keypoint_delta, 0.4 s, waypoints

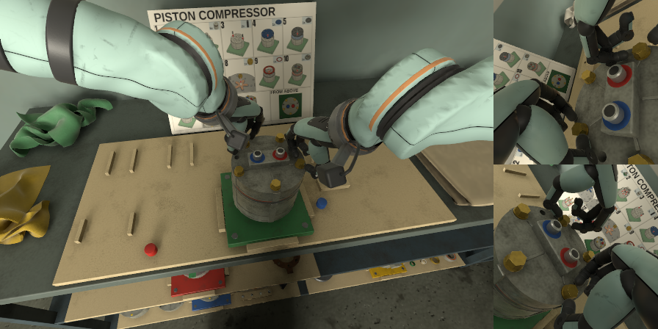R 93 298 241, 1 100 0, -46 1 89, 11, tips 14 23 90, 15 55 91, 5 36 62. L -2 299 288, 0 100 -1, -60 -1 -80, 11, tips 14 -23 90, 15 -56 91, 6 -36 62. Base. Head -1 37. Camera 459, 0 78 63, 100 0 0

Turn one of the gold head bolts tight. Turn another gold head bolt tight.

R500500501496500507496499497t500503500i500498500m500500500 L499500500506500504497499499t500498500i500502500m500500499 B501499500
